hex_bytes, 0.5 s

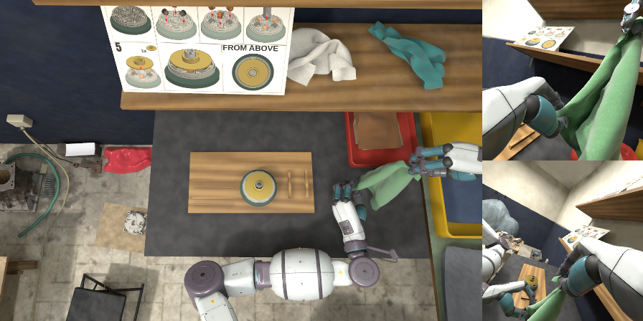R 432 805 192, -48 88 4, -83 -47 29, 0, tips 21 50 152, 30 68 154, 6 67 153. L 351 1041 191, 37 46 81, 72 41 -56, 0, tips 23 -52 150, 30 -70 153, 6 -67 152. Base. Camera 1209, 0 97 26, 100 0 0

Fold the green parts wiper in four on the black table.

8AD5B479D8217E8853FFF8008008008008008008008008007FF80E67277062BAE7FFF800800800800800800800800800800800800
